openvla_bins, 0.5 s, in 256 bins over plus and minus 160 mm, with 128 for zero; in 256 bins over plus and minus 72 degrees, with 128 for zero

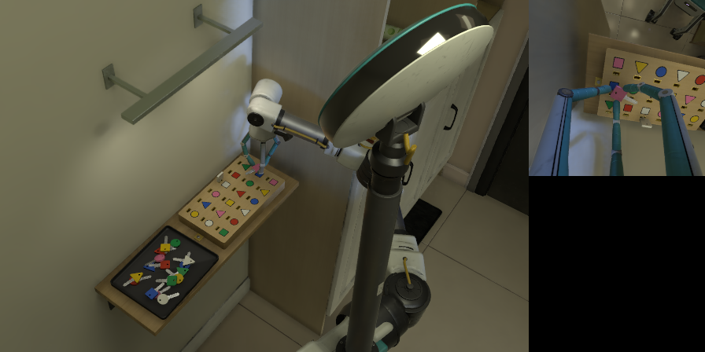R -16 -32 1956, -7 65 75, -82 39 -42, 28, tips 0 -19 199, 18 10 199, -18 10 200. Base. Camera 1514, 3 -67 -74

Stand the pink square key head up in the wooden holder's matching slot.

95 189 75 137 103 97 35 128 128 128 128 128 128 128 128 128 128 128 128
